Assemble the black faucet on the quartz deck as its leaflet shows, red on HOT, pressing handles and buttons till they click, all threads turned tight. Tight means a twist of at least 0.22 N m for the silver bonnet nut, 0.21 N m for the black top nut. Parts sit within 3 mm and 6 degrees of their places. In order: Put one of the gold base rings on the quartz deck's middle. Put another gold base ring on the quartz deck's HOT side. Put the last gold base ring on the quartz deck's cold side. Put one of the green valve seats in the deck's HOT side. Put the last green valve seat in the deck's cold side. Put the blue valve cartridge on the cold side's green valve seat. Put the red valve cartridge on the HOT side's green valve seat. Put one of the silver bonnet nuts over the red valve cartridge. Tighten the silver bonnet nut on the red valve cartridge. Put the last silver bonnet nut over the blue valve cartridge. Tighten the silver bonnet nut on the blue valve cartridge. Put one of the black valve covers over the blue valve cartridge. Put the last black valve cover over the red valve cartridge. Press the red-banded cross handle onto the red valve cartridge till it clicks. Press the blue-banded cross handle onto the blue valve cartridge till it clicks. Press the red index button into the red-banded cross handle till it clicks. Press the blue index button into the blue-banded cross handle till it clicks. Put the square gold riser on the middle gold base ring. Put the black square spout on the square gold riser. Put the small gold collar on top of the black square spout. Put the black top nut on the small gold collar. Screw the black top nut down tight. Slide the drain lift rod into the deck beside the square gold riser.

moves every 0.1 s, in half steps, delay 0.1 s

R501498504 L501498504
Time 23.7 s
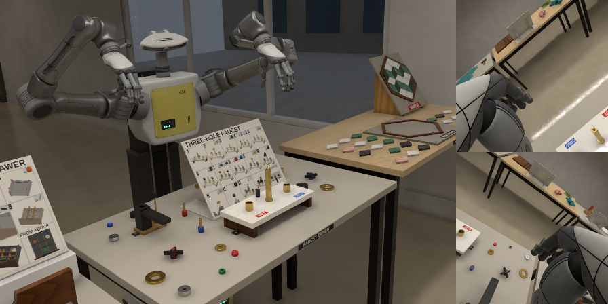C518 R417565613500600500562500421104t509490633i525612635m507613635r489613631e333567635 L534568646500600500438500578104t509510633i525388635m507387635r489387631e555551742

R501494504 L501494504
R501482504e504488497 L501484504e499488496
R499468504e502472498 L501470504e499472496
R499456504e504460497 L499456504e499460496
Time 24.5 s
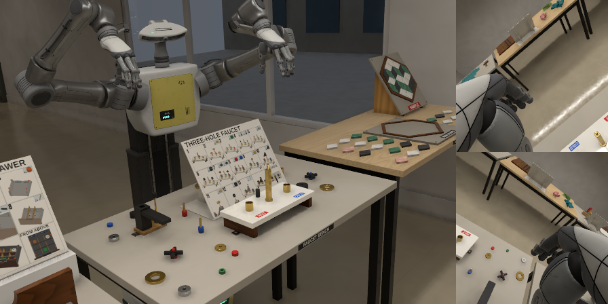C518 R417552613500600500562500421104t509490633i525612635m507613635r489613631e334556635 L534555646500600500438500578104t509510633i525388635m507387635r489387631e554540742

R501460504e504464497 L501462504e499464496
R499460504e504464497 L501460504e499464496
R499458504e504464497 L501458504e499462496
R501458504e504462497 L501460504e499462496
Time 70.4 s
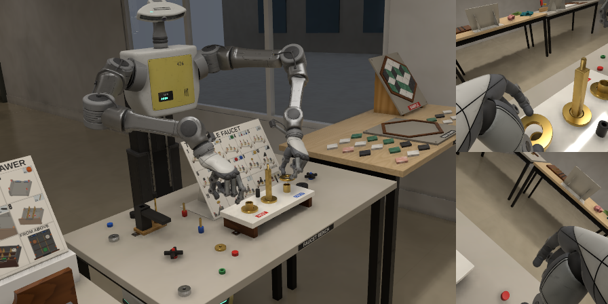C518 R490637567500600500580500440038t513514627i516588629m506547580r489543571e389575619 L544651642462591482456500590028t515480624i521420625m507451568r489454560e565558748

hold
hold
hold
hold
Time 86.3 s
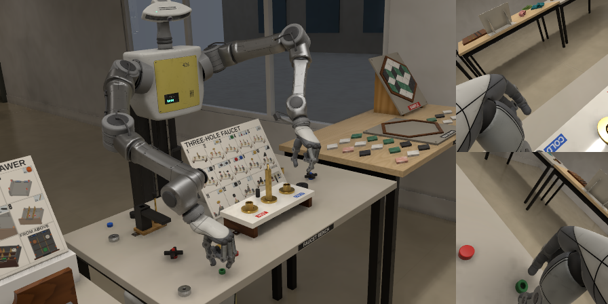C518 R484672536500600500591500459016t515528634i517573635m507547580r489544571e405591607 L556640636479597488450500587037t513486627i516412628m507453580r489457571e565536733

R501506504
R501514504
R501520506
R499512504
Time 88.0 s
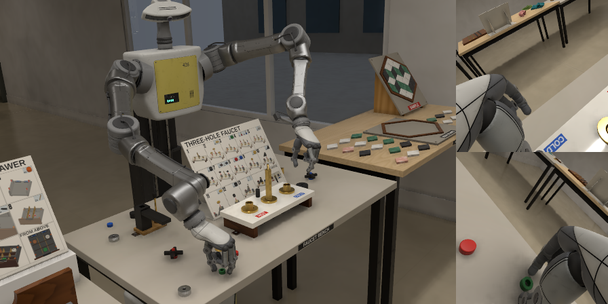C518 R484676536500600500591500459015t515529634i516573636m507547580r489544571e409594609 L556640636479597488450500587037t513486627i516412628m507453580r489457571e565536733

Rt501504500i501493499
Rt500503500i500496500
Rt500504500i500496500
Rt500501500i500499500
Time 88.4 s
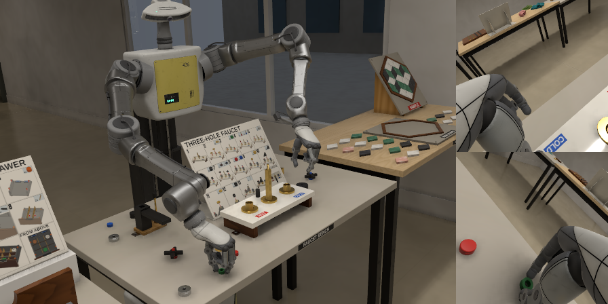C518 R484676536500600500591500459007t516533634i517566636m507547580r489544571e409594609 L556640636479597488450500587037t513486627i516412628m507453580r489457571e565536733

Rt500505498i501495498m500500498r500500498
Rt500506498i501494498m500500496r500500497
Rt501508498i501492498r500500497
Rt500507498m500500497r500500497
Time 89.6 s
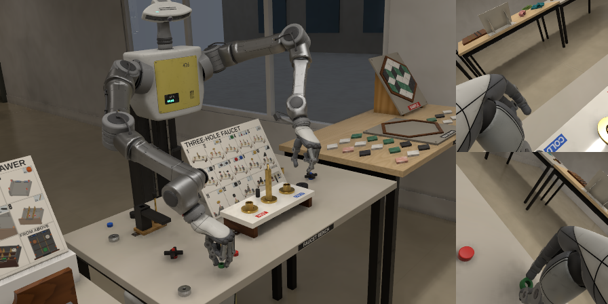C518 R484670537500600500591500459006t516534634i517564635m507548571r489545563e405590607 L556640635479597488450500587037t513486627i516412628m507453580r489457571e565536733

R515424552500504500500
R519420568500504500500
R523426581502506500500
R527444593502508500500
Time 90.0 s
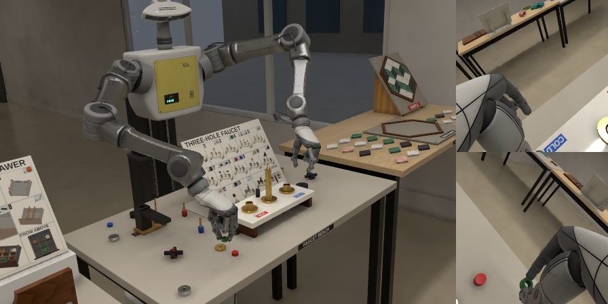C518 R488655548500600499590500456006t516534634i517564635m507548570r489545562e393580603 L556640636479597488450500587037t513486627i516412628m507453580r489457571e565536733

R531466600502508500500
R534482606502508500500t500507498r500501500
R536492608502510500500t500507498
R534498608502510500500t500507498
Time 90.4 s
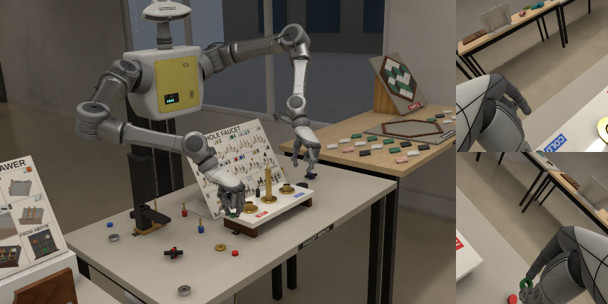C518 R495648570500600500586500450006t516534634i517564635m507548570r489545562e387580603 L556640636479597488450500587037t513486627i516412628m507453580r489457571e565536733

R534500608500508500500t500507498e525526506
R534500608500508500500t500507498
R531498602500508500500t500507498
R526502587502506502500t500507498
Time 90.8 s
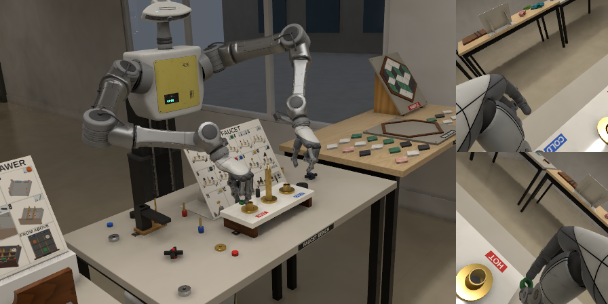C518 R502648593500600499583499444006t516534634i517565635m507548570r489546562e391586605 L556640636479597488450500587037t513486627i516412628m507453580r489457571e565536733

R519506564502504502500t500507498
R510514539500502500500t500507499
R503522518t500506499
R501520506t500507498
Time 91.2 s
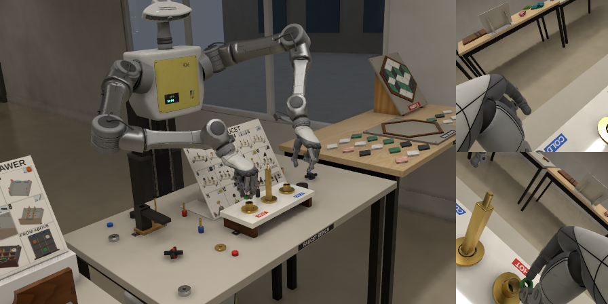C518 R506650605500600500581500441006t516534634i517564635m507548570r489546562e396592607 L557640636479597488450500587037t513486627i516412628m507453580r489457571e565536733

Rt500507498
R498502502t500507498
Rt500507498
R498498502t500507498
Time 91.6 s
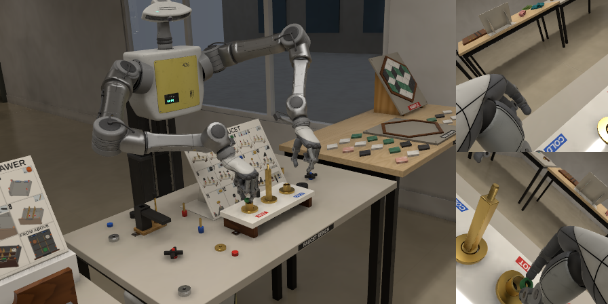C518 R506653605500600500581500441006t516534634i517564635m507548570r489546562e397594608 L556640636479597488450500587037t513486627i516412628m507453580r489457571e565536733

Rt499507498
Rt499507498
R500498498t499507498
Rt499507498
Rt499507498
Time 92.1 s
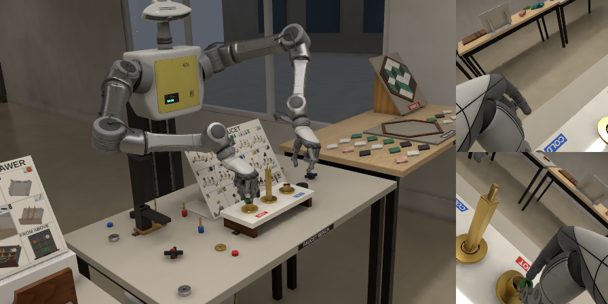C518 R506653604500600500581500441006t516534634i517564635m507548570r489546562e397594608 L556640636479597488450500587037t513486627i516412628m507453580r489457571e565536733

Rt499507498
Rt499507499
R501500504t499507499
R504502510t499507498
R508502515t499507498
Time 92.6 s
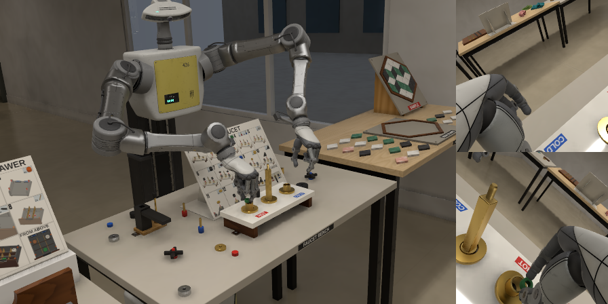C518 R506653604500600500581500441006t516534635i517564635m507548570r489546562e397594608 L556640636479597488450500587037t513486627i516412628m507453580r489457571e565536733

R506502513t499507498
R503502506t499507498
R498502502t499507498
R498504500t499507498
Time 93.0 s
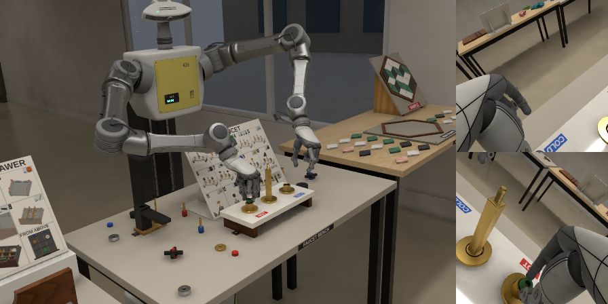C518 R508654606500600500581500441006t516534634i517564635m507548570r489546562e398595608 L557640636479597488450500587037t513486627i516412628m507453580r489457571e565536733

R498504500t499507498
R498504502t499507498
Rt499507498
Rt499507498
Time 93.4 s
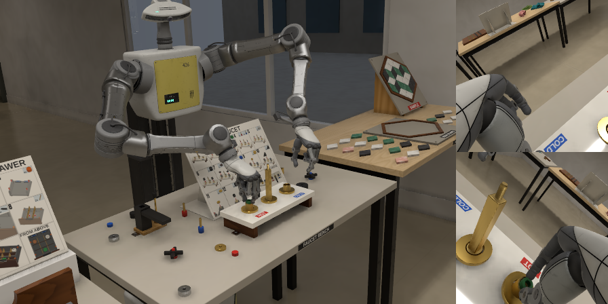C518 R508655606500600500581500441006t516534634i517564635m507548570r489546562e398596608 L556640636479597488450500587037t513486627i516412628m507453580r489457571e565536733

Rt499507498
Rt499507498
Rt499505499i501495499 L499500506
Rt500502500i500498500 L500508524501504496500
Rt500499500i500501500 L503518546503506493500
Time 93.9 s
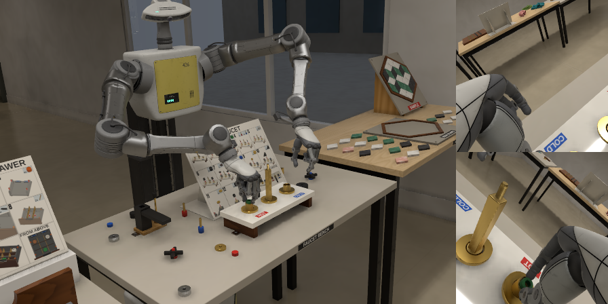C518 R508655606500600500581500441006t516534634i517565636m507548570r489546562e398596608 L557641637479597488450500587037t513486627i516412628m507453580r489457571e565536733

L506528572507510491500
Rt500499500i500501500 L507536590508514487500
Ri500502500 L508540598508514485500
Rt499497500i499504500 L508542598506514487500
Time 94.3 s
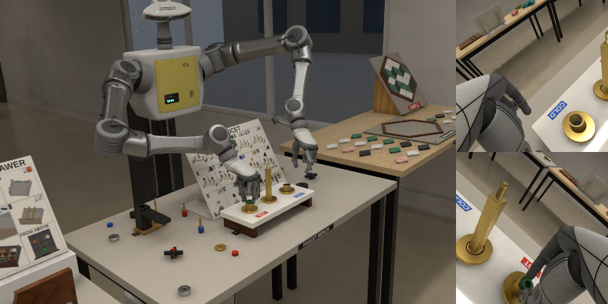C518 R508655606500600500581500441008t515532634i517565636m507548570r489546562e398596608 L558648653488599494458500591037t513486627i516412628m507453580r489457571e569538742

Rt499495500i499509500m500500502r500499503 L506542596506514487500e526538571
R500496500i499510500r500499505 L505540590506514487500e521540567
R500478502t500498500i500506500m500499508r500498507 L505530570506510489500e515528552
R496460503i500501500 L501518546505506493500e507520533
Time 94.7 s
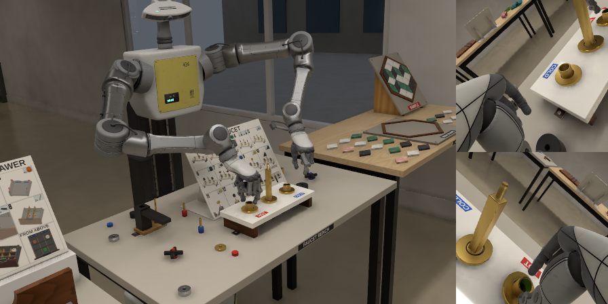C518 R508654606500600500581500441017t515527635i516575635m507547572r489545566e398596609 L561657673498600499467501594037t513486627i516412628m507453580r489457571e575545757

R483448505500498500500i500498500r500499504 L500508524502504498500
R465444510500492500500m500500502e473456482
R446438515500486500500m500501502e448446482
R424440520502480502500
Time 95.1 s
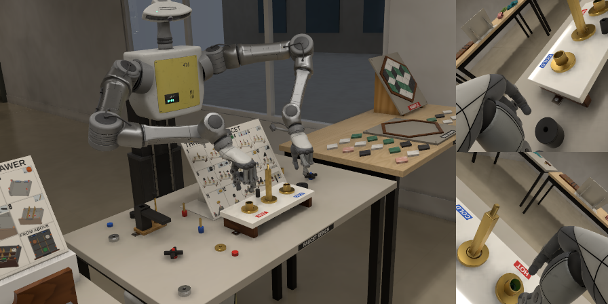C518 R503643608501600499583499445016t515528634i516574636m507546578r489543571e395589606 L561659677500600500469500595037t513486627i516412628m507453580r489457571e576548763

R407452527502476502500
R400468531500474502500
R396484531500472502500
R394494532502472502500
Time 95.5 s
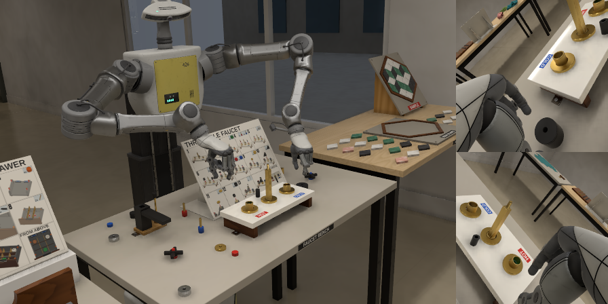C518 R484634613500600499592499460017t515528634i516574635m507547580r489543571e376578605 L561658677500600500469500595037t513486627i516412628m507453580r489457571e576548763

R394500532502472500500
R394500532502472500500
R394500532502472502500
R398500531502472502500
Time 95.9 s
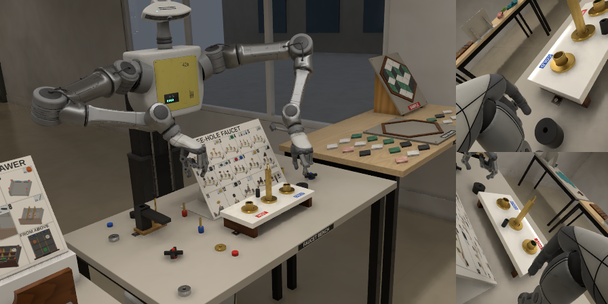C518 R461634620501600499598499480017t515528634i516574635m507547580r489543571e352568611 L561658677500600500469500595037t513486627i516412628m507453580r489457571e576548763

R421504525502478502500e442434532
R444508517502486502500e473444521
R456510513502488502500e492436511
R458510513502488502500e495432509
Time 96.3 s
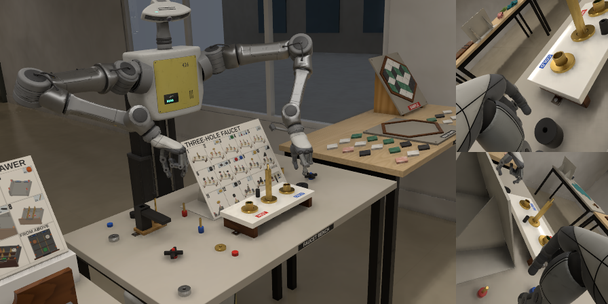C518 R445636624500600499600500495017t515528634i516574635m507547580r489543571e339554618 L561659677500600500469500595037t513486627i516412628m507453580r489457571e576548763

R450516516500488500500e492448513
R433540523500484500500
R425562524502480500500
R431580521502482500500
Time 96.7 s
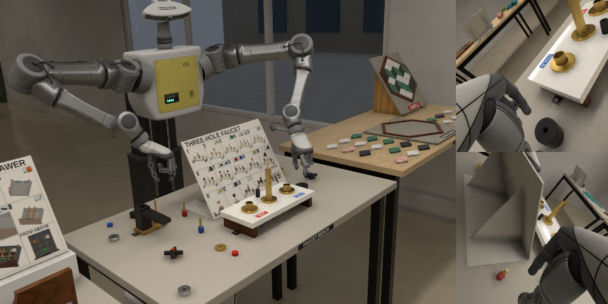C518 R433642628500600499600500506017t515528634i516574635m507547580r489543571e335543622 L561659677500600500469500595037t513486627i516412628m507453580r489457571e576548763

R442588518502486502500
R450588516500486502500
R458578515500488500500
R466558514500492500500
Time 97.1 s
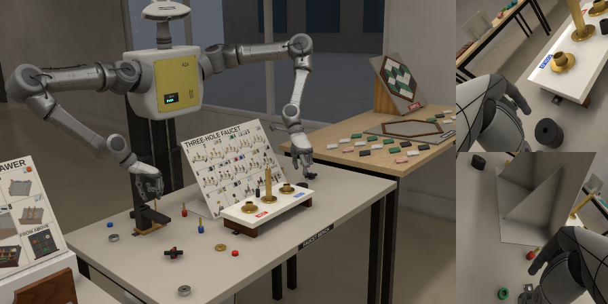C518 R421661631500600499598500518017t515528634i516574635m507547580r489543571e332551623 L561659677500600500469500595037t513486627i516412628m507453580r489457571e576548763

R477534510
R491514506500498500500
R499504504
hold
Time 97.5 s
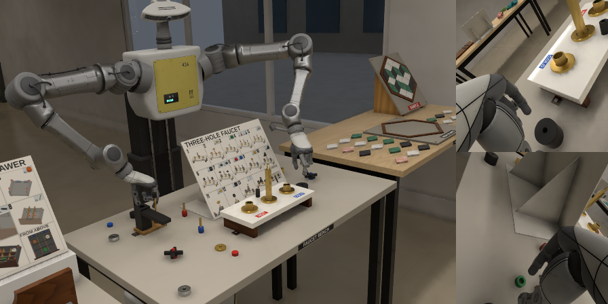C518 R417667633500600500598500521017t515528634i516574635m507547580r489543571e330557624 L561658677500600500469500595037t513486627i516412628m507453580r489457571e576548763

hold
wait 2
R498498502 Lt500501501i500498502m500500502
Lt498507505i502490506m499497519
Lt497516507i504485507m498482541
